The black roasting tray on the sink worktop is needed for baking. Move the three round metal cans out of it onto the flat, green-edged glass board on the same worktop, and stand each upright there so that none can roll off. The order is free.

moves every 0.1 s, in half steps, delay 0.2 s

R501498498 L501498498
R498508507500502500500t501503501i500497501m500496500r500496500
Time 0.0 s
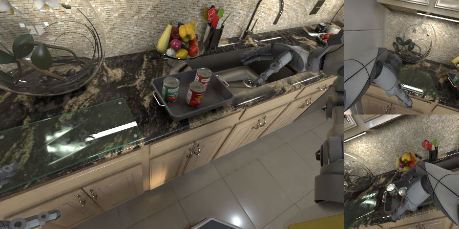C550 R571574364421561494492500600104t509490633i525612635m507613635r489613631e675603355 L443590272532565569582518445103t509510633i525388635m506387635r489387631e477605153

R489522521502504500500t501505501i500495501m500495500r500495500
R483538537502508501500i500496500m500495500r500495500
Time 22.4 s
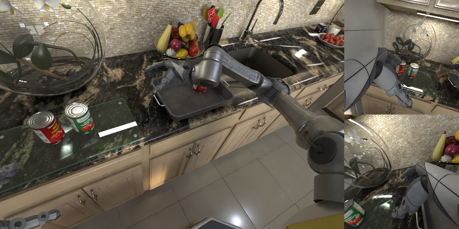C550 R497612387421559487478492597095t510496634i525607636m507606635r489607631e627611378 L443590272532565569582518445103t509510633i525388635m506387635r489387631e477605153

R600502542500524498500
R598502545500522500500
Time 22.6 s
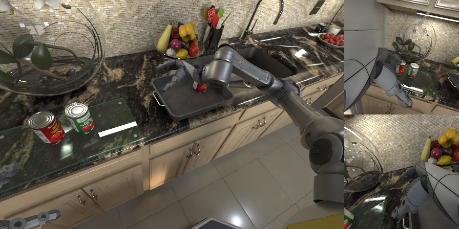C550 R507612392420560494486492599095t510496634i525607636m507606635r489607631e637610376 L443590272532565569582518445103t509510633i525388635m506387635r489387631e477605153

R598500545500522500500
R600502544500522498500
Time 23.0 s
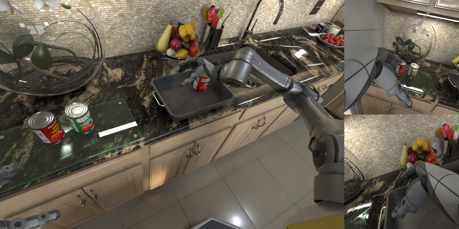C550 R528612402420560507503492600095t510496634i525607636m507606635r489607631e653611368 L443590272532565569582518445103t509510633i525388635m506387635r489387631e477605153

R600506544500518500500
R598508545500516500500e555516451
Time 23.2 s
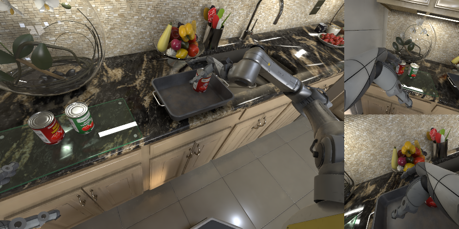C550 R539613407421560513510492599095t510496634i525607636m507606635r489607631e661612363 L443590272532565569582518445103t509510633i525388635m506387635r489387631e477605153

R596508543500516500500e550514452
R586508538500514500500e543506458
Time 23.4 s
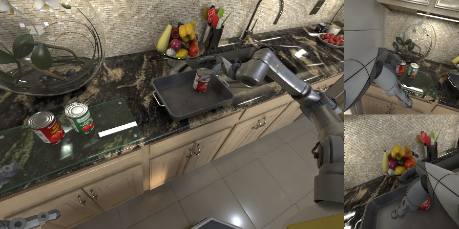C550 R550614412422560518516492598095t510496634i525607636m507606635r489607631e667614357 L443590272532565569582518445103t509510633i525388635m506387635r489387631e477605153

R570508532500510500500e535502466
R547504521e521502478
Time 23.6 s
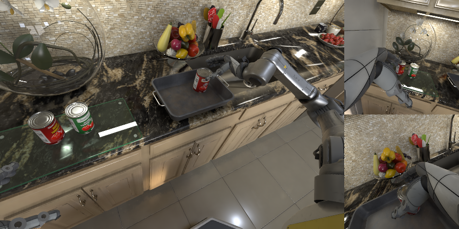C550 R560615417423560522521492597095t510496634i525607636m507606635r489607631e673615352 L443590272532565569582518445103t509510633i525388635m506387635r489387631e477605153

R520500507
hold
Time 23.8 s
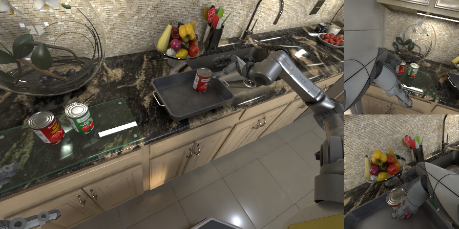C550 R567616421424560524524492597095t510496634i525607636m507606635r489607631e675615350 L443590272532565569582518445103t509510633i525388635m506387635r489387631e477605153

hold
hold
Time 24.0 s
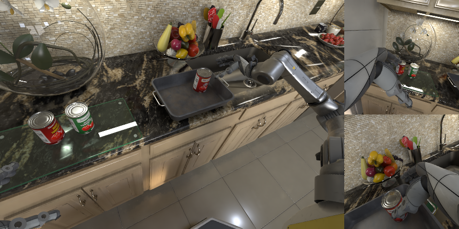C550 R568616421424560524524492597095t510496634i525607636m507606635r489607631e676615349 L443590272532565569582518445103t509510633i525388635m506387635r489387631e477605153

hold
hold
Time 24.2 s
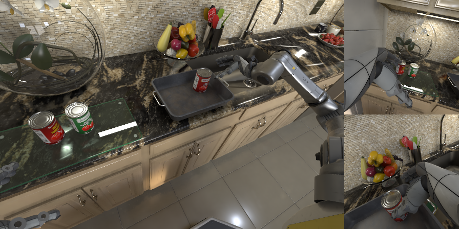C550 R568616421424560524524492597095t510496634i525607636m507606635r489607631e676615349 L443591272532565569582518445103t509510633i525388635m506387635r489387631e477605153

R501496496
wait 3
R488514501
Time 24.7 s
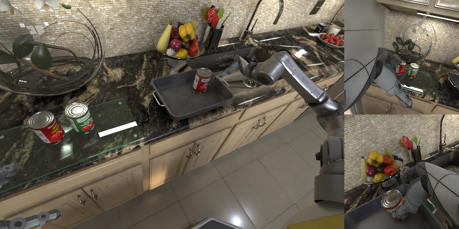C550 R568616421424560524524492597095t510496634i525607636m507606635r489607631e676615349 L443590272532565569582518445103t509510633i525388635m506387635r489387631e477605153

R473532507501502498500
R465542509
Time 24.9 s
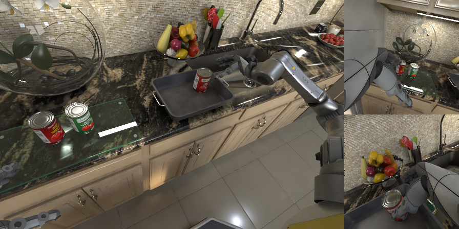C550 R567617421424560524524492597095t510496634i525607636m507606635r489607631e675616350 L443590272532565569582518445103t509510633i525388635m506387635r489387631e477605153

R463544509t500502500i500499500m500498500r500498500
R467540508t501505500i500496500m500495500r500495500
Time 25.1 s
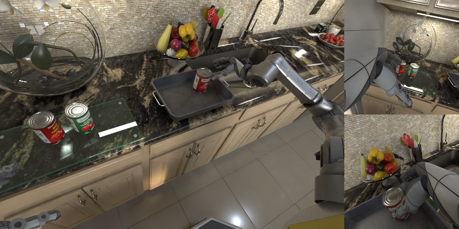C550 R562622423425561525525491596095t510496634i525607636m507606635r489607631e671618352 L443591272532565569582518445103t509510633i525388635m506387635r489387631e477605153

R473534507t501505500i500496500
R480526503t501505500i500496500m500495500r500495500
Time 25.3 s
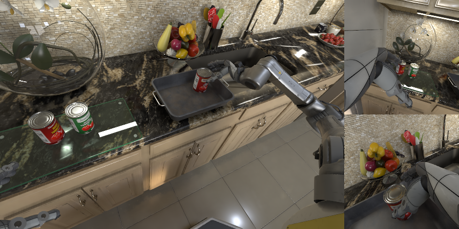C550 R558627424425561525525491596091t510498634i525605636m507604635r489605631e668621353 L443591272532565569582518445103t509510633i525388635m506387635r489387631e477605153

R486518502t501504500i500496500m500496500r500496500
R494508500i500496500
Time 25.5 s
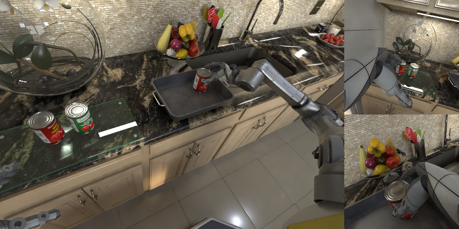C550 R556630425425561525525491596085t511501634i525602636m507601635r489602631e666623353 L443590272532565569582518445103t509510633i525388635m506387635r489387631e477605153

Rt500504500i500499500m500499500r500498500
Rt500511501i500496501m500497500
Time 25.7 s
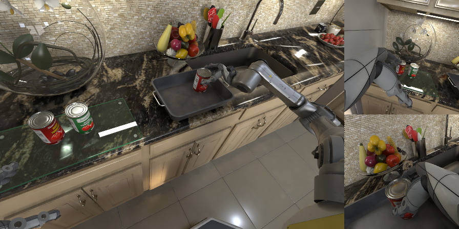C550 R555632425425561525525491596080t511503634i525600636m507599635r489600631e665623354 L443591272532565569582518445103t509510633i525388635m506387635r489387631e477605153

R501496498t500499500i500499500m500499500
Rt500499500i500500499m500499500r500498500
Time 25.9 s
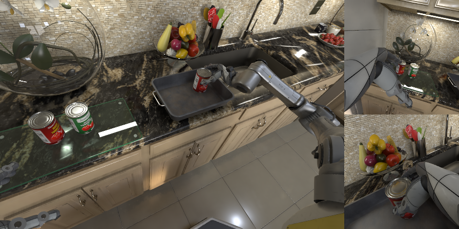C550 R555632425425561525525491596076t511506634i525599636m507598635r489599631e665623354 L443590272532565569582518445103t509510633i525388635m506387635r489387631e477605153

Ri500498499m500496500r500495500
Ri500494500m500495500r500492500
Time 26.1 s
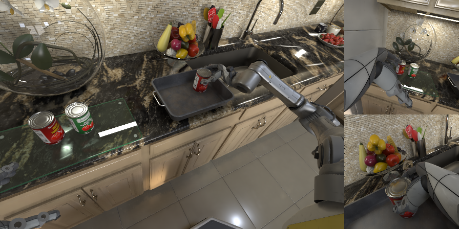C550 R555632425425561525525491596076t511506634i525598636m507597635r489598631e665623354 L443590272532565569582518445103t509510633i525388635m506387635r489387631e477605153

Rm500495500r500495500
Ri500499500m500500499r500496500
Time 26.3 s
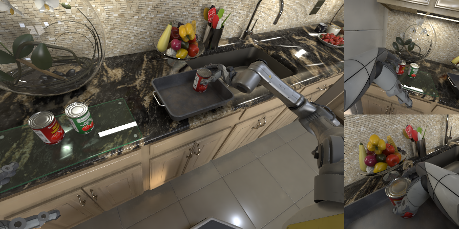C550 R555632425425561525525491596074t511505634i525596635m506595635r489594631e665623354 L443591272532565569582518445103t509510633i525388635m506387635r489387631e477605153

Rt501516500i500492500m500497500
Rt502533497i499483499m500492499
Rt503543492i499476498m500487499
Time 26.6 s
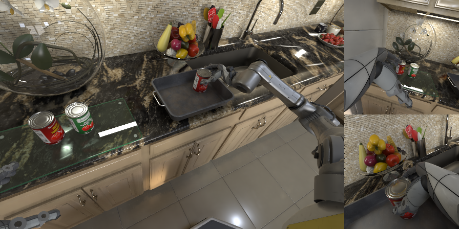C550 R555632425425561525525491596072t511506634i525594635m507594635r489591631e665623354 L443590272532565569582518445103t509510633i525388635m506387635r489387631e477605153

Rt503541492m500487498
Rt503542491i498474497m500485498r500493500
Rt503541491
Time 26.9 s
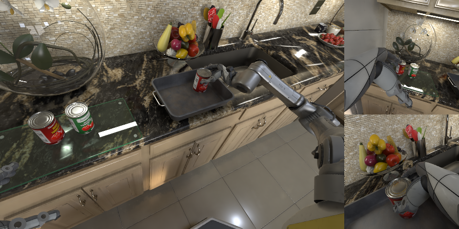C550 R555632425425561525525492596068t512510634i525593636m507594635r489591631e665623354 L443591272532565569582518445103t509510633i525388635m506387635r489387631e477605153

Rt503541491
R501492498t503542491r500494499
R501474498t503542491
R501448496t503542491
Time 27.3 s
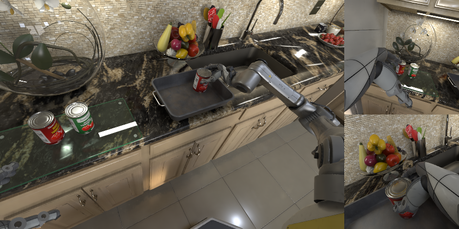C550 R555632425425561525525492596068t512509634i525593636m507593635r489589632e665623354 L443590272532565569582518445103t509510633i525388635m506387635r489387631e477605153

R493422489500498500500t503541492i499476497
R481404484500496500500t502540492m500487498
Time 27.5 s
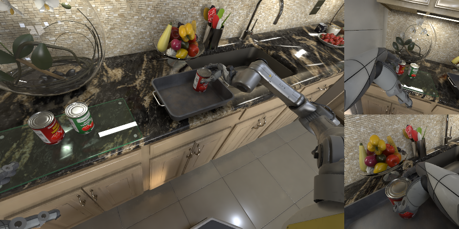C550 R555629425425561525525492596068t512509634i525593636m507593635r489589631e665621355 L443591272532565569582518445103t509510633i525388635m506387635r489387631e477605153

R458412472500490500500t502539492i499477497
R434432459502486500500t502539492
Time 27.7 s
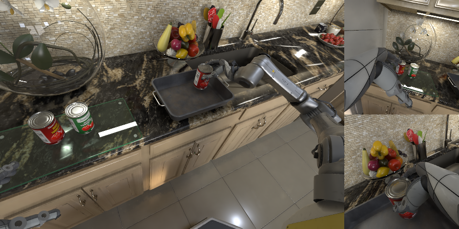C550 R554620424425561524524492597068t512509634i525592636m507593635r489589631e664616359 L443590272532565569582518445103t509510633i525388635m506387635r489387631e477605153

R417460449502484501500t502538493
R411486444500482502500t502538493i498479498m500488498e440490538
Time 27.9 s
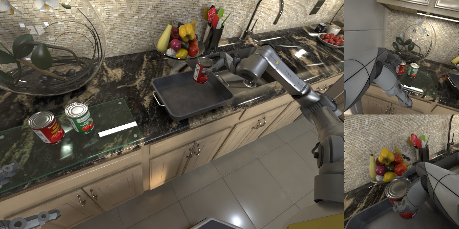C550 R548611421424561521520492598068t512508634i525592636m507593635r489589631e660611364 L443590272532565569582518445103t509510633i525388635m506387635r489387631e477605153

R409500445500480500500t502537493
R409502443500478500500t501536494i499480498m500489498
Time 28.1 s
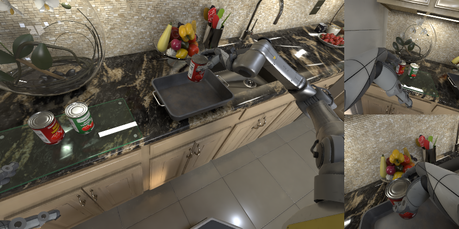C550 R538609415423561517514491599068t512508634i525592635m507593635r489589631e654610369 L443591272532565569582518445103t509510633i525388635m506387635r489387631e477605153

R409504443500476502500t501536494i499480498
R409504443500474502500t501536494r500496500
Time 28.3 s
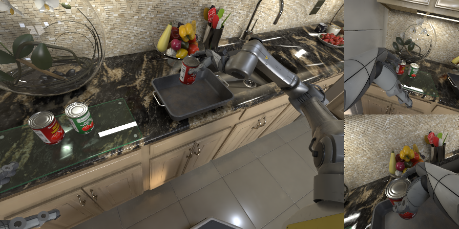C550 R528609410422561511507491599068t512508634i525592636m507593635r489589631e647608373 L443591272532565569582518445103t509510633i525388635m506387635r489387631e477605153

R409504443498474500500t501536494e428502525
R409504445498474500500t501536494
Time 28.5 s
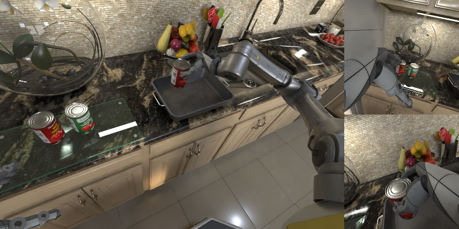C550 R517610403421561504498491600068t512508634i525592636m507592635r489589631e640608376 L443591272532565569582518445103t509510633i525388635m506387635r489387631e477605153

R407504443500474502500t501536494
R407506443500474502500t501537494
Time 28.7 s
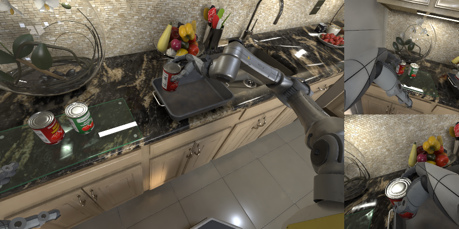C550 R507611397421561496489492599068t512508634i525592636m507592635r489589631e632608378 L443590272532565569582518445103t509510633i525388635m506387635r489387631e477604153

R409504443500476502500t501537494
R409504443500476502500t501537494r501495500e407528501
